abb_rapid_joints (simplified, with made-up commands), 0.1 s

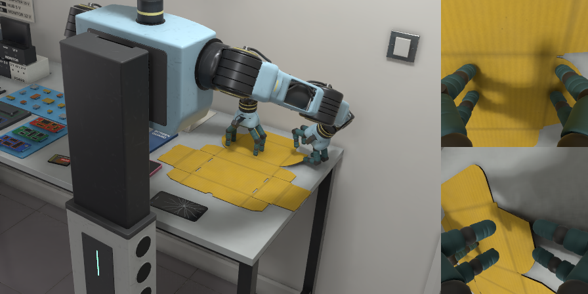R joints 61 31 -90 45 -59 50 -83, 582 -194 24, 14 53 -84, -20 -81 -55, 35, tips 19 -25 110, 19 26 110, -19 28 112, -19 -25 109. L joints 66 -7 -103 38 -98 65 141, 516 -13 16, 0 0 -100, -4 100 0, 90, tips 19 54 131, 19 -52 131, -19 -54 131, -19 54 131. Torso joints 792. Base. Camera -971 -872 986, 73 47 -50, 56 -83 5
T_ROB_R: MoveAbsJ [60.6,30.9,-90.0,44.6,-59.5,49.9,-82.5], v10, fine, tool0;
T_ROB_R: g_MoveTo 34.6;
T_ROB_R: Set_thumb [18.6,-25.2,109.6];
T_ROB_R: Set_index [18.6,25.6,109.8];
T_ROB_R: Set_middle [-18.6,27.8,111.9];
T_ROB_R: Set_ring [-18.6,-25.1,109.3];
T_ROB_L: MoveAbsJ [66.2,-6.5,-102.8,37.9,-97.6,65.5,140.7], v10, fine, tool0;
T_ROB_L: g_MoveTo 89.7;
T_ROB_L: Set_thumb [18.8,54.4,131.1];
T_ROB_L: Set_index [18.6,-51.6,130.8];
T_ROB_L: Set_middle [-18.6,-53.8,130.9];
T_ROB_L: Set_ring [-18.6,54.5,131.0];
Set_torso [791.5];
Set_base [0.0,0.0,0.0];

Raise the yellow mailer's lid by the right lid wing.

T_ROB_R: MoveAbsJ [63.0,31.6,-92.1,49.2,-61.7,49.4,-77.1], v200, fine, tool0;
T_ROB_R: Set_thumb [18.6,-25.3,109.3];
T_ROB_R: Set_index [18.6,25.8,109.2];
T_ROB_R: Set_middle [-18.6,23.6,108.1];
T_ROB_R: Set_ring [-18.6,-25.9,109.2];
T_ROB_L: MoveAbsJ [65.2,-7.7,-103.0,35.4,-97.7,64.8,139.8], v100, fine, tool0;
T_ROB_L: g_MoveTo 91.4;
T_ROB_L: Set_thumb [18.8,50.9,131.4];
T_ROB_L: Set_index [18.6,-57.1,130.9];
T_ROB_L: Set_middle [-18.6,-52.9,131.0];
T_ROB_L: Set_ring [-18.6,51.0,131.9];
